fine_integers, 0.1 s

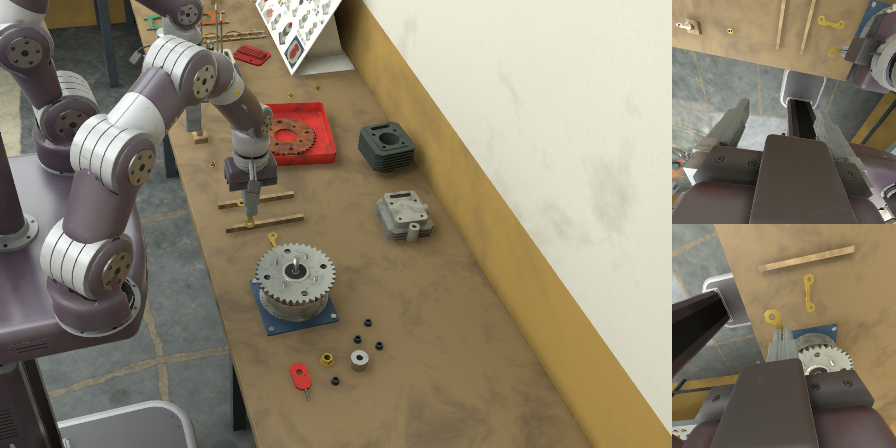R 376 91 147, 0 1 -100, 100 0 0, 1. L 284 222 311, 1 1 -100, -1 -100 -1, 94. Base. Camera 88 -1007 1199, 29 66 -69, 94 -32 9
37639,9055,14700,-22191,-22180,-149,73,28419,22183,31096,-31364,121,-112,9400,0,0,0

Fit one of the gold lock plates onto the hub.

40027,5362,17261,-22181,-22168,2,0,28443,22166,31103,-31346,122,-119,9400,1,17,0
